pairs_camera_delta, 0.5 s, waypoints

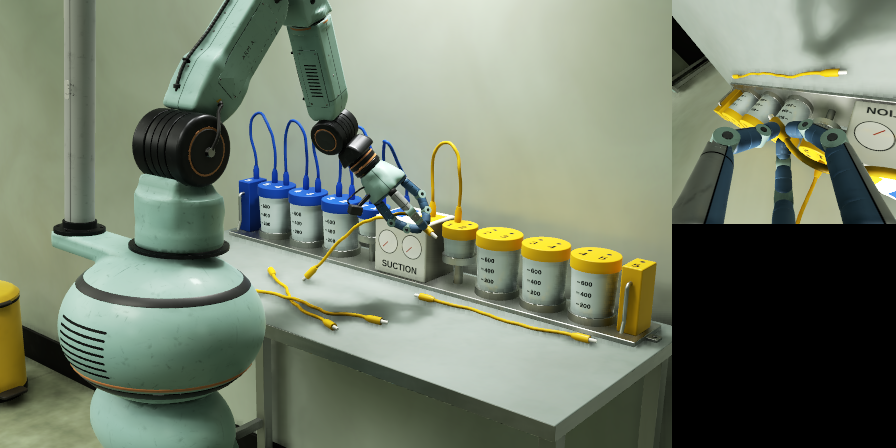R 169 -1 1872, 68 72 10, -4 -10 99, 8, tips 0 -14 144, 10 5 145, -10 5 145. Base. Camera 676, 0 -96 -27

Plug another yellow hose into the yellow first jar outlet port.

position x=-30 y=-60 z=+27 rotation rx=+14.8 ry=+1.6 rz=+11.0 grip=+7 thumb thumb_x=+0 thumb_y=+20 thumb_z=-12 index index_x=-29 index_y=-15 index_z=-23 middle middle_x=+28 middle_y=-15 middle_z=-22
